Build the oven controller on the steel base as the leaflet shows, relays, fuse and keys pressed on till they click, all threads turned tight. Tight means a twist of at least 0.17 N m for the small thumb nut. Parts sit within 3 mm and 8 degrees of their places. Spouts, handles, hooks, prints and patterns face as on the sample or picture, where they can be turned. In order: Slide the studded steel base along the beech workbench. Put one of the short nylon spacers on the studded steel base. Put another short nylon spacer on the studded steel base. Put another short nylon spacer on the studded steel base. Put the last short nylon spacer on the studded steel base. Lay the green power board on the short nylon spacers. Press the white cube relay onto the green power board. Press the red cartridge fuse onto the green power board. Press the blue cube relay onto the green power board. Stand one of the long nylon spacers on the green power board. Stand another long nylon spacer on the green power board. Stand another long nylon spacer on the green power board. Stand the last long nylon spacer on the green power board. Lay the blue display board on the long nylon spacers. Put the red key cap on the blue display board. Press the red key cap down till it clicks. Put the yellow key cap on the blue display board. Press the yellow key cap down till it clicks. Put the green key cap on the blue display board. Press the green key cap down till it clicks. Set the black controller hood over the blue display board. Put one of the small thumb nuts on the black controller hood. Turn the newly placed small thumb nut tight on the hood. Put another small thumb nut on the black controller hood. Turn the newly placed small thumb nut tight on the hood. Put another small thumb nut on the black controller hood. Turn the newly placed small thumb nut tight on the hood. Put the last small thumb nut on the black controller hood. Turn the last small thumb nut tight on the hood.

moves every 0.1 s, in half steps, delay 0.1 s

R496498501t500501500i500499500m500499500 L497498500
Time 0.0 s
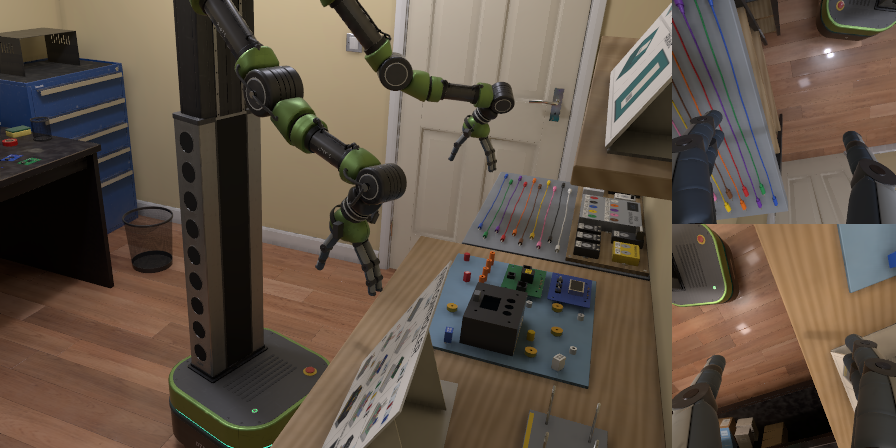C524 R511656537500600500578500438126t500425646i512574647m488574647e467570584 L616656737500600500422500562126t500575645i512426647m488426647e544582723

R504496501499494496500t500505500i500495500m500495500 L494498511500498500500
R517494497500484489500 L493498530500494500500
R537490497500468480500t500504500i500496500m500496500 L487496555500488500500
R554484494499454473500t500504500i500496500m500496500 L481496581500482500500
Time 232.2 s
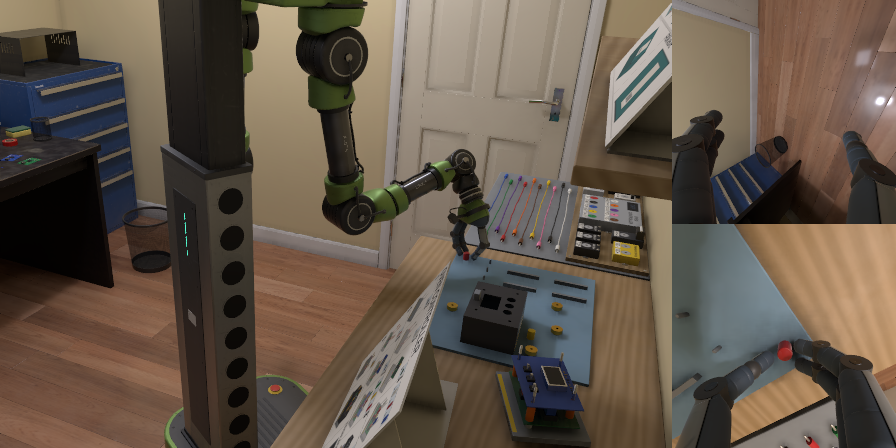C524 R595683624501600499439501579021t500481645i512519646m488519647e512642593 L394711778518574565475567430126t500575645i512426647m488426647e428643679

Rt500504500i500496500m500495500
Rt500504500i500496500m500495500
Rt500504500i500496500m500495500
Rt500504500i500496500m500495500
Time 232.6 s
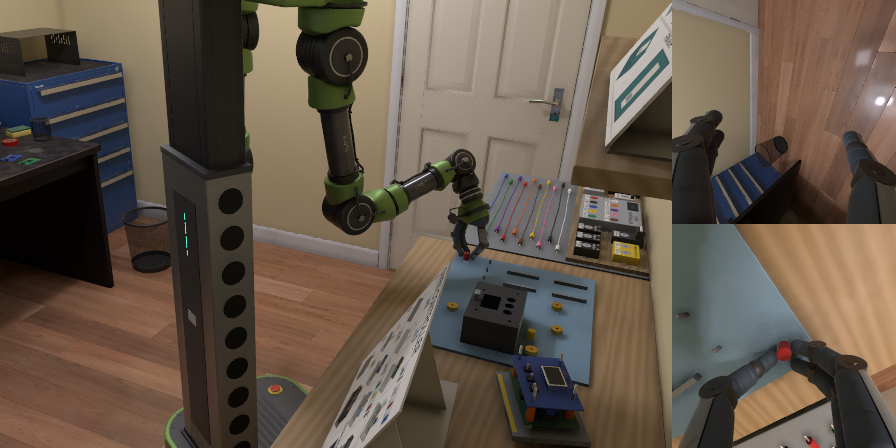C524 R595683624501600499439501579011t500486645i512515646m488513647e512642593 L394711778518574565475567430126t500575645i512426647m488426647e428643679

Rt500499500i500501500m500495500
Rm500495500
Rt500501500i500499500m500497500
Rt500505499i500496499m500499499
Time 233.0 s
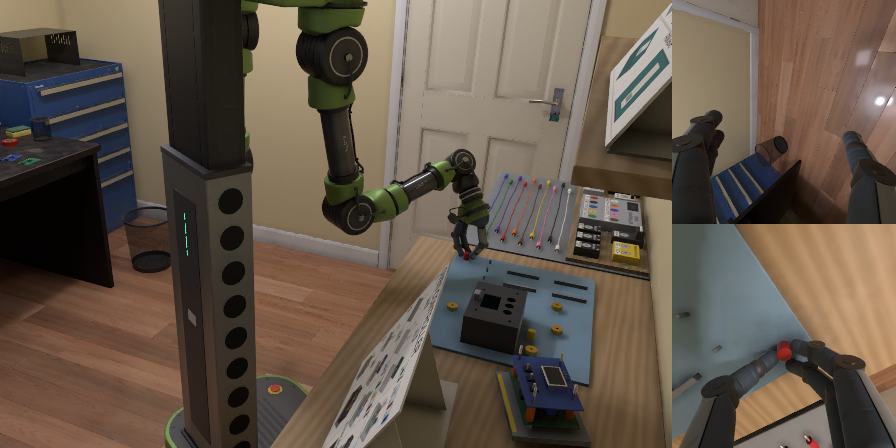C524 R595683624501600499439501579009t500485646i512515647m488507647e512642593 L394711778518574565475567430126t500575645i512426647m488426647e428643679

Rt500507497i500494498m500498498
hold
Rt500505498i500494498
Ri500493498
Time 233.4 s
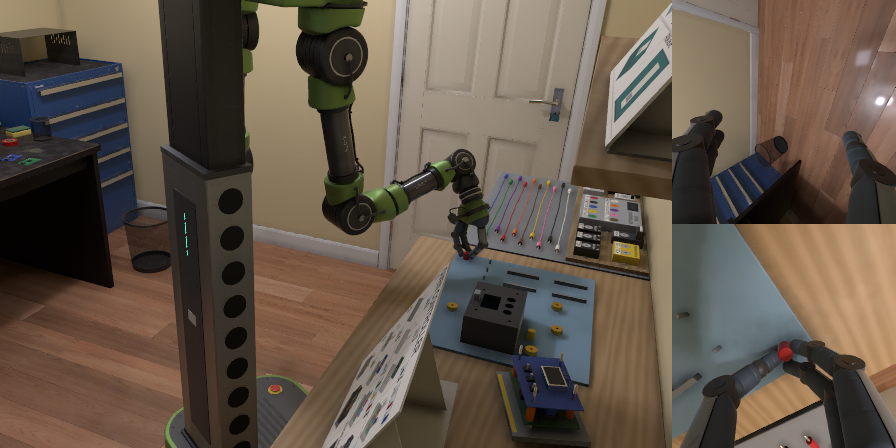C524 R595683624501600500439501579004t500489644i512515647m488505645e512642593 L394711778518574565475567430126t500575645i512426647m488426647e428643679

Rt500503500
hold
hold
hold
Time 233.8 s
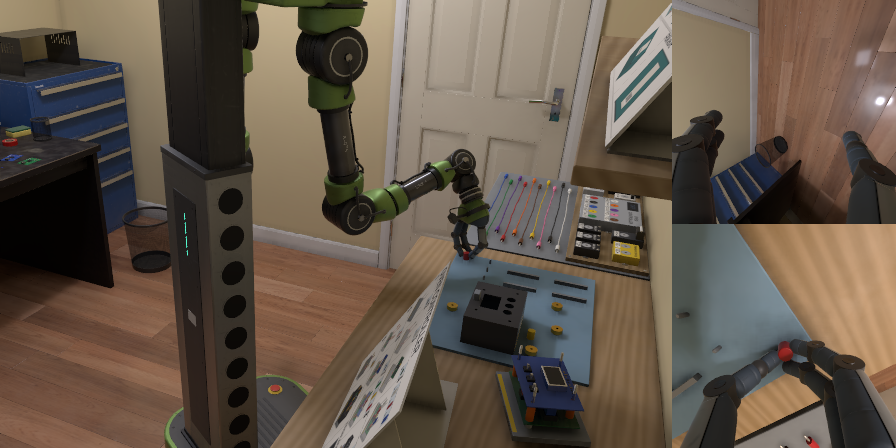C524 R595683624501600499439501579004t500488645i512514647m488505645e512642593 L394711778518574565475567430126t500575645i512426647m488426647e428643679

R499486498
R499468496
R498442489
R499426477500502500500
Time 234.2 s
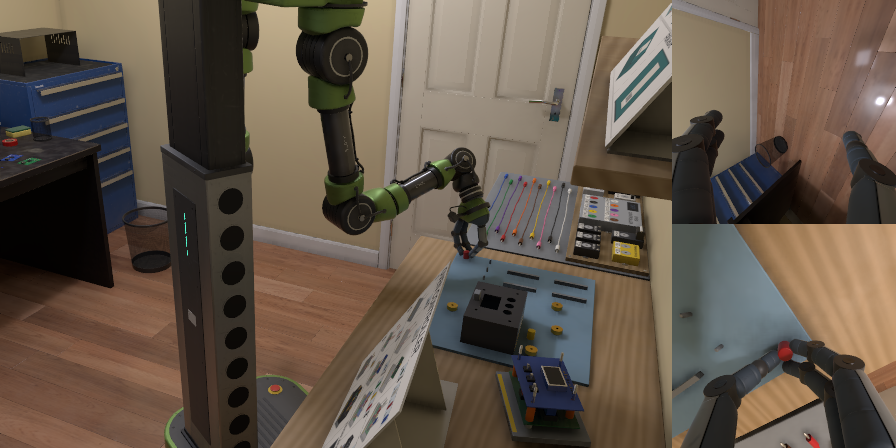C524 R595680624501600500439501579004t500488645i512514647m488505645e512642593 L394711778518574565475567430126t500575645i512426647m488426647e428643679

R498422459
R498430438501504502500
R500448412501506502500
R500466391501506502500
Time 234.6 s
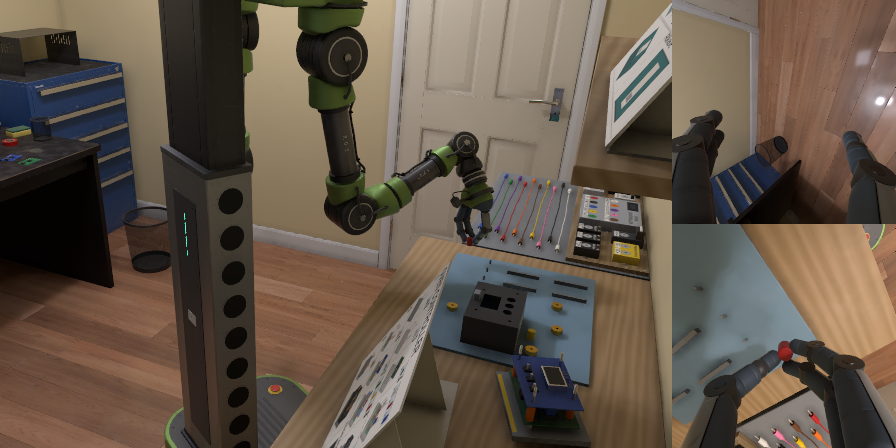C524 R595667616500600500440500580004t500488645i512514647m488505645e513642592 L394712778518574565475567430126t500575645i512426647m488426647e428643679

R500480375498508501500
R499486368498508501500
R499488365500508500500
R500490364500508500500
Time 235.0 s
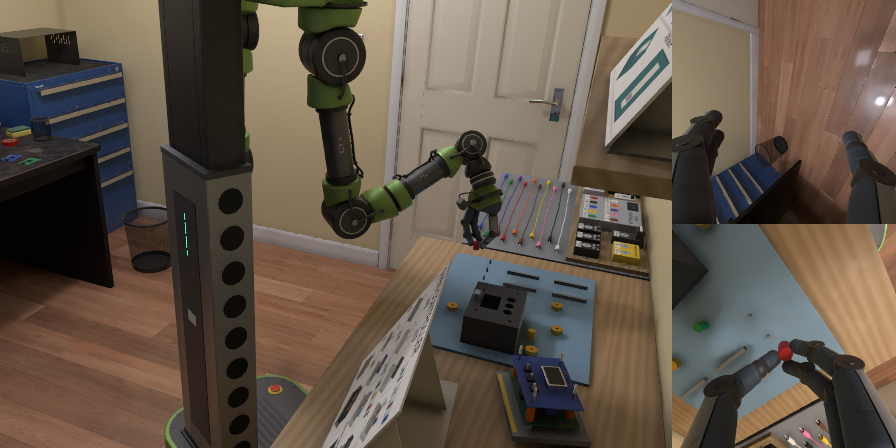C524 R595664596499600500444499583004t500488645i512514647m488505645e509643588 L394711778518574565475567430126t500575645i512426647m488426647e428643679

R500490364500508500500
R500490364498508501500
R498490364498508501500
R498490364498508501500
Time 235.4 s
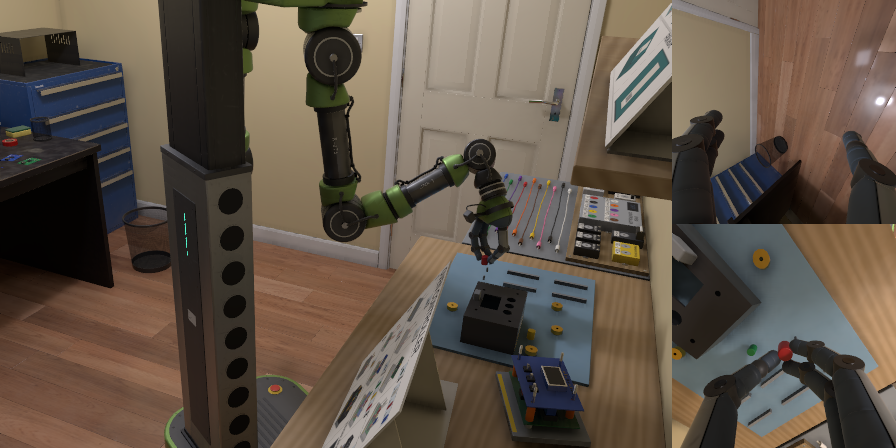C524 R595662572499600501447498585004t500488645i512514647m488505645e509643585 L394711778518574565475567430126t500575645i512426647m488426647e428643679

R499490365500508500500
R500488364500508500500
R500488364500508500500
R500488364498508501500
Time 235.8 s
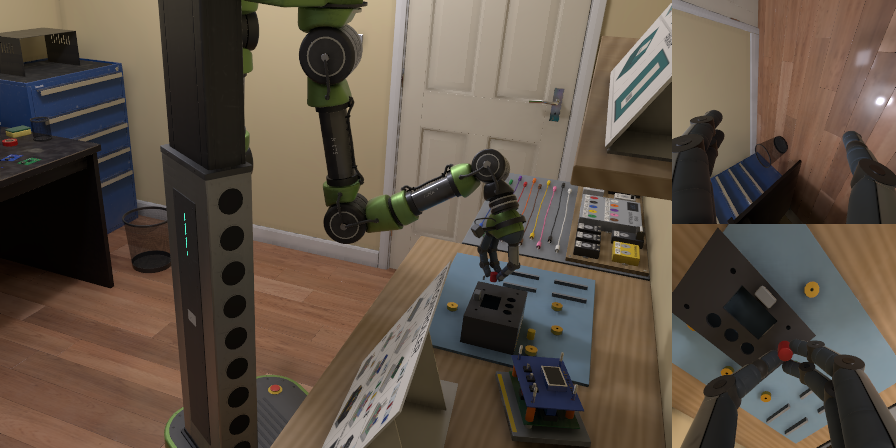C524 R595660549498600502452498588004t500488645i512514647m488505645e514642581 L394711778518574565475567430126t500575645i512426647m488426647e428643679

R499490365497508500500
R499490365499508498500
R498490364500508500500
R498490364500508500500
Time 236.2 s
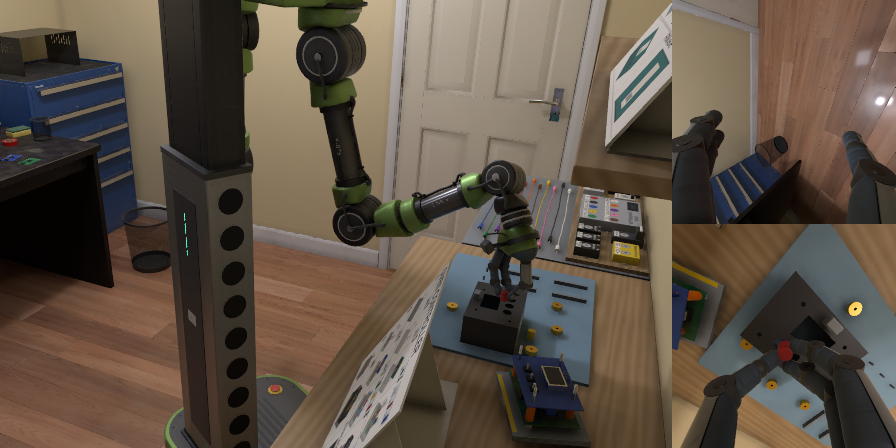C524 R595659525498600502456497590004t500488645i512514647m488505645e521640573 L394711778518574565475567431126t500575645i512426647m488426647e428643679

R499488365498508501500
R499488365498508501500
R499488365500508500500
R499490365500508500500
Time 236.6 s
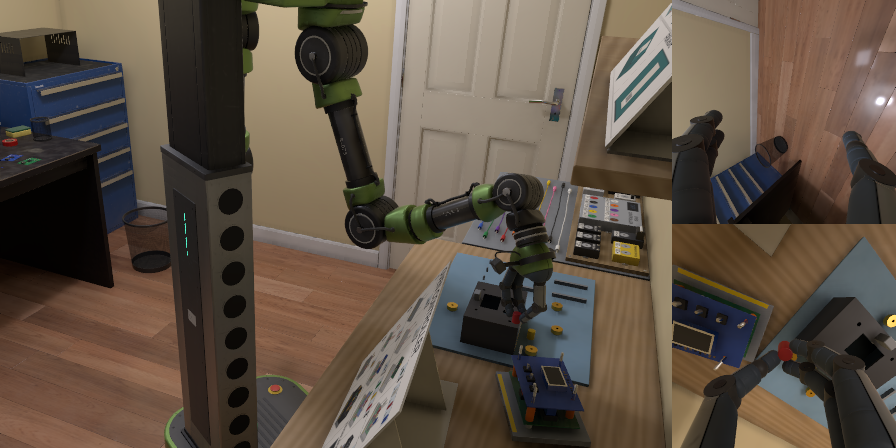C524 R596657502497600502460497592004t500488645i512514647m488505645e528636562 L394711778518574565475567431126t500575645i512426647m488426647e428643679

R497490367499508498500
R498494371499508498500
R498510392
R500530418498504501500
